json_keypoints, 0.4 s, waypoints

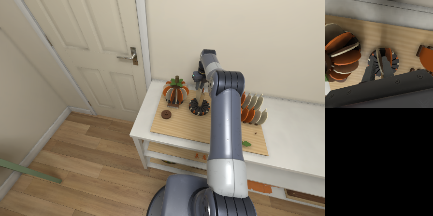R 716 82 958, 0 0 -100, 42 -91 0, 20. Base. Camera 16 171 1588, 60 14 -79, 22 -97 0
{"arm": {"points": [715.7, 82.6, 1078.1, 707.2, 100.8, 958.1, 724.0, 64.1, 958.1]}, "base": [0.0, 0.0, 0.000]}

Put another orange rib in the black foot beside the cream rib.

{"arm": {"points": [716.4, 66.5, 1105.4, 703.4, 81.8, 985.4, 729.0, 50.5, 985.4]}, "base": [0.0, 0.0, 0.001]}
